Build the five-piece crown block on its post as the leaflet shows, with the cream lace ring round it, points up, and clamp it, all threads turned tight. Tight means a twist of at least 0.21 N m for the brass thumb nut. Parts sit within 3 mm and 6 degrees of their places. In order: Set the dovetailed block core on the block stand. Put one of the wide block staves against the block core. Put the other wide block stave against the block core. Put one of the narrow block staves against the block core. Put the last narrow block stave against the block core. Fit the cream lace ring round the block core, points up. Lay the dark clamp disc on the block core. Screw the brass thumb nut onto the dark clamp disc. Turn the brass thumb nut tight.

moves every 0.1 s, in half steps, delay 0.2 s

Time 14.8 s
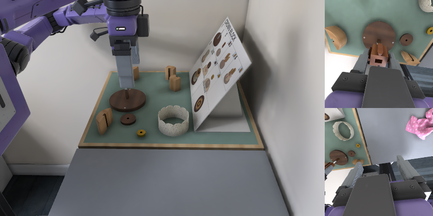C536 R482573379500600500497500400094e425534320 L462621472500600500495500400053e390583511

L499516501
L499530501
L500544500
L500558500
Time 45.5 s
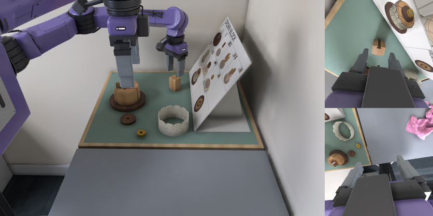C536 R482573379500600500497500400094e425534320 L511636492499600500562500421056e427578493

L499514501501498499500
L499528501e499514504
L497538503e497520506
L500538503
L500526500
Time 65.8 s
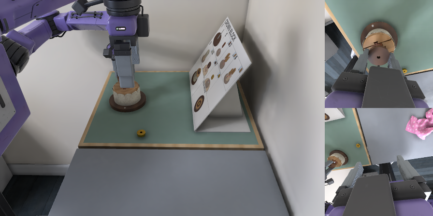C536 R482573379500600500497500400094e425534320 L462629473500600500584500446053e389586512

L500514500
L500524500
L500532500
L500534500
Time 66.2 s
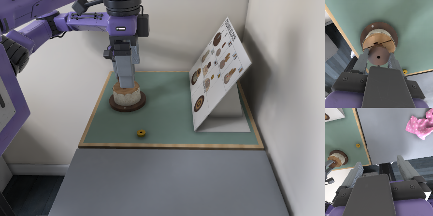C536 R482573379500600500497500400094e425534320 L462631473500600500584500446053e389587512

L500532500
L500522500
hold
hold
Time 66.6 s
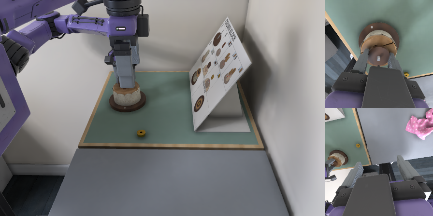C536 R482573379500600500497500400094e425534320 L462636473500600500584500446053e388588512

hold
L500502500500500500517
hold
hold
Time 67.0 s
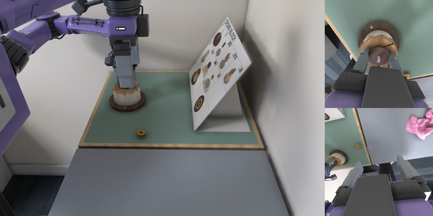C536 R482573379500600500497500400094e425534320 L462637473500600500584500446053e388588512

hold
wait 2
L500480500
L500458497
L505442483500498500500
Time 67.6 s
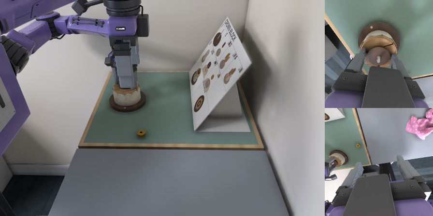C536 R482573379500600500497500400094e425534320 L462637473500600500584500446070e388588512

L511440461500494500500
L523458427500490500500
L534476396500486500500e578418473
L541492373500484500500e596412460
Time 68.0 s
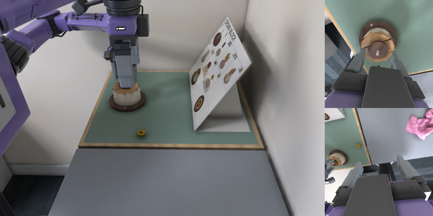C536 R482573379500600500497500400094e425534320 L463630471500600500585500447070e390585511

L545498360500484500474
L548500354499484499500
L546500353499482499500
L546502356497482497500e602438411
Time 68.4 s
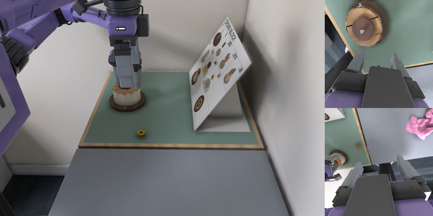C536 R482573379500600500497500400094e425534320 L469627453499600501589501454070e404571506

L541510365497484497500e593456409
L534530391497488497500e577482424
L524556422499490499500e561502444
L513578455e545522468
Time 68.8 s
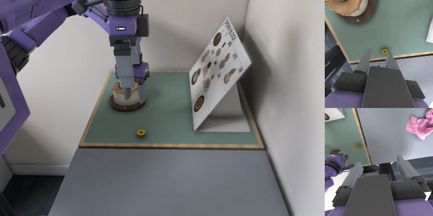C536 R482573379500600500497500400094e425534320 L476627430500600501593501463044e421559492

L506592478
L501588493
L501574499
L500548500
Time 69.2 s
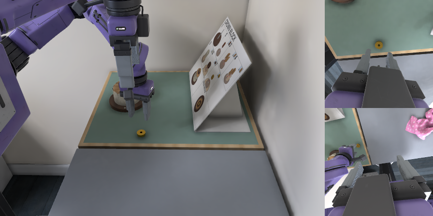C536 R482573379500600500497500400094e425534320 L479638420500600501594501467044e430560484

hold
hold
hold
hold
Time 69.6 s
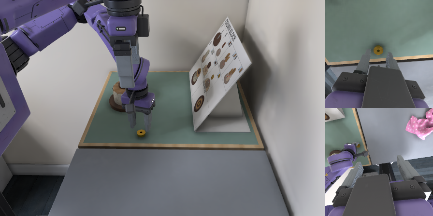C536 R482573379500600500497500400094e425534320 L479647420500600500594500467044e432564483

L499518501500502500500
L497534503499504501500e504520504
L497544503e509526502
L499542501
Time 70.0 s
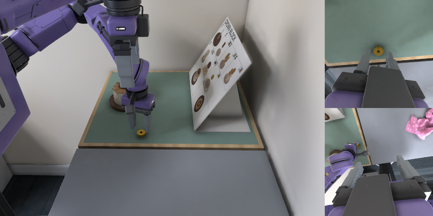C536 R482573379500600500497500400094e425534320 L479649420500600500594500467044e432564483

L500530500
hold
hold
hold
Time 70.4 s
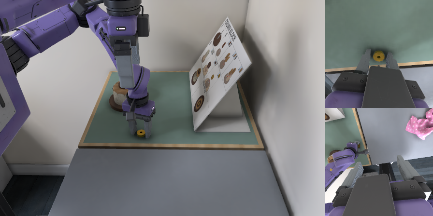C536 R482573379500600500497500400094e425534320 L479655420499600500594501465044e434568483

hold
L500500500501500499472
hold
hold
hold
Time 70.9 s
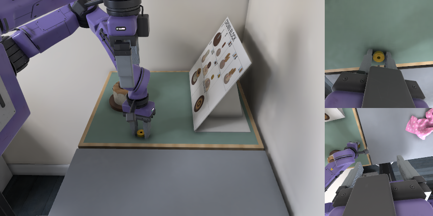C536 R482573379500600500497500400094e425534320 L479655420500600500594500466029e434568483

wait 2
L500480500
L500458500
L500424500e479472511
L497400500e474464511
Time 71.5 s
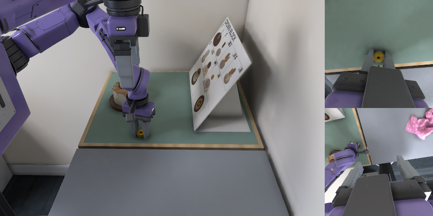C536 R482573379500600500497500400094e425534320 L479655420500600500594500465029e434567483

L496382507e467460516
L493380520499498501500
L484400545
L475426572499496501500
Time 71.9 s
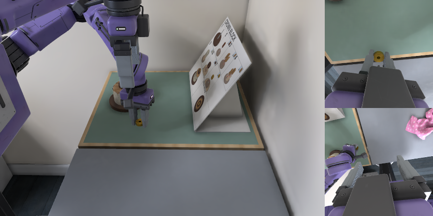C536 R482573379500600500497500400094e425534320 L479641421501600500594499465029e430562485

L466458601501494501500e423516571
L462480620501492501500e412538580
L457494631501492501500e405556581
L458500634501492501500e399566576
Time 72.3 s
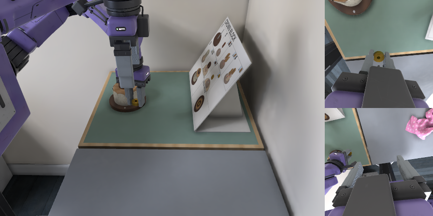C536 R482573379500600500497500400094e425534320 L476627430501600499594499467029e420559493

L455502634501492501500e400580566
L455502631501492501500
L457502623501492501500
L463504610
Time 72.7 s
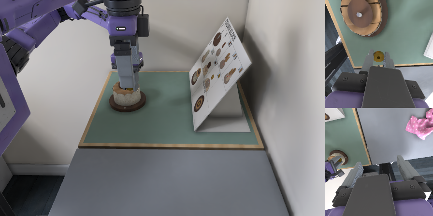C536 R482573379500600500497500400094e425534320 L469626451501600499596499471029e404569505

L473512581503496503500
L483520552
L492518527
L496512513501498501500
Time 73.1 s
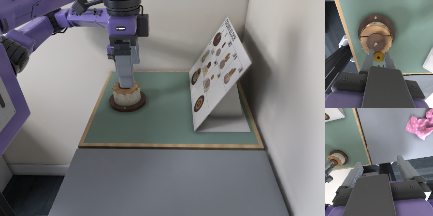C536 R482573379500600500497500400094e425534320 L463626469501600499597499475029e391584511

hold
hold
hold
hold
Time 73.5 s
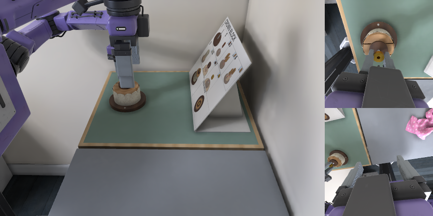C536 R482573379500600500497500400094e425534320 L462629473500600500597500475029e389586512

L499500499
L499502499
L499508499
L499512499
L499514499
L500514500
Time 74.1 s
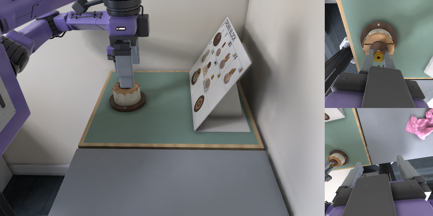C536 R482573379500600500497500400094e425534320 L462629473500600500597500476029e389587512

L500516500
L500514500
L500510500
hold
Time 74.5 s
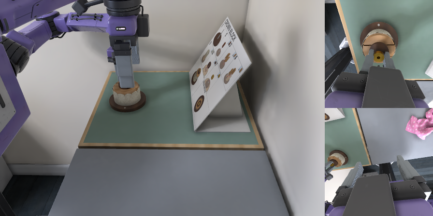C536 R482573379500600500497500400094e425534320 L462632473500600500597500476029e388587512

hold
hold
L500502500500524500500
L500502500500550500500
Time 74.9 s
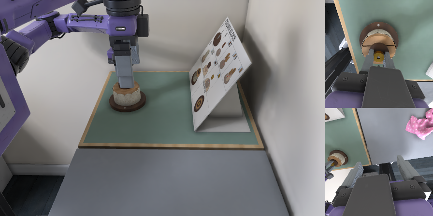C536 R482573379500600500497500400094e425534320 L462633473500600500597500476029e388587512

L500502500500588500500
L500504500500618500500
L500504500500638500500
L500504500500646500500
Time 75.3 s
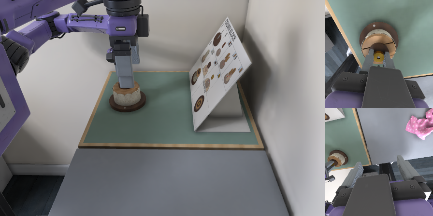C536 R482573379500600500497500400094e425534320 L462633473500600500586500448028e388587512

L499504499500650500500
L499504499500650500500
L499504499500650500500
L499504499501650501500
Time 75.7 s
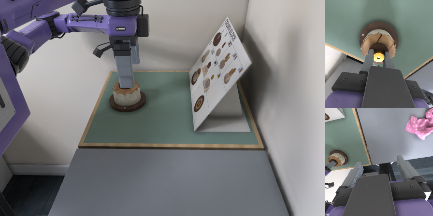C536 R482573379500600500497500400094e425534320 L462633472500600500523500403028e388587512

L499504499501652501500
L499504499501652501500
L499504499500652500500
L499504499500650500500
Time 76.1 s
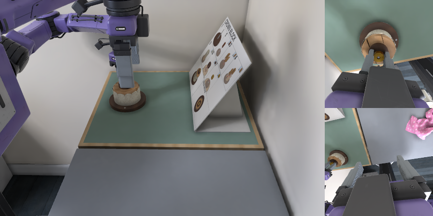C536 R482573379500600500497500400094e425534320 L462633472500600500443500418028e388587512

L497504500500650500500
L497504500500650500500
L497504500500652500500
L497504500500652500500
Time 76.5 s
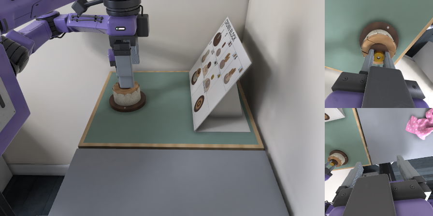C536 R482573379500600500497500400094e425534320 L462633472500600500401500486028e388587512

L499504501500650500500
L499504501500650500500
L499504501500650500500
L499504501500652500500
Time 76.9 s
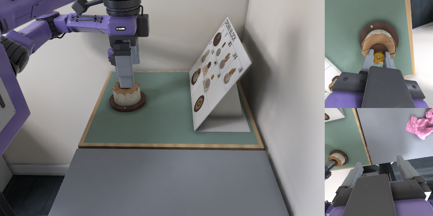C536 R482573379500600500497500400094e425534320 L462633472500600500417500556028e388587512

L499504501500652500500
L499504501500650500500
L499504501500650500500
L499504501500646500500
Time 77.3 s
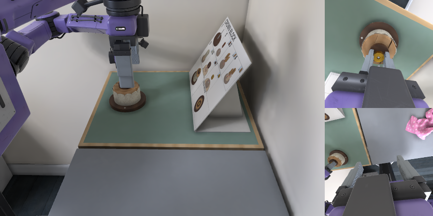C536 R482573379500600500497500400094e425534320 L462633472500600500496500600028e388588512

L500504500500628500500
L500504500500602500500
L500504500500566500500
hold
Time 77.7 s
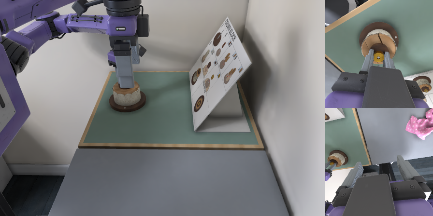C536 R482573379500600500497500400094e425534320 L462633472500600500566500575028e388588512

hold
hold
hold
hold
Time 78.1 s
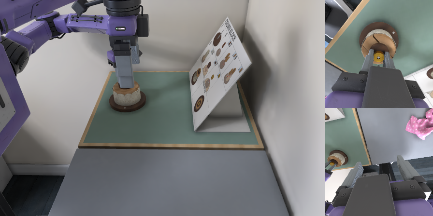C536 R482573379500600500497500400094e425534320 L462633472500600500581500559028e388588512

L500504500500500500512
hold
hold
hold
L499498499500488500500
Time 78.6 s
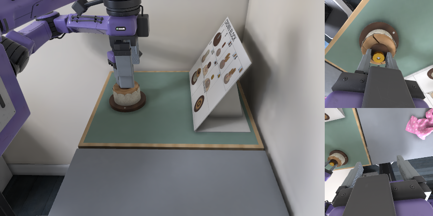C536 R482573379500600500497500400094e425534320 L462634473500600500581500559040e388588512

L499498499500466500500
L500498500500434500500
L500500500500398500500
L500500500500374500500
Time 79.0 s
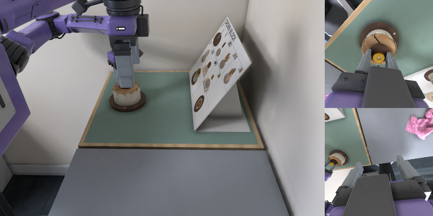C536 R482573379500600500497500400094e425534320 L462633472500600500574500567040e388588512

L499500499500360500500
L499500499500354500500
L499500499500352500500
L500500497500352500500
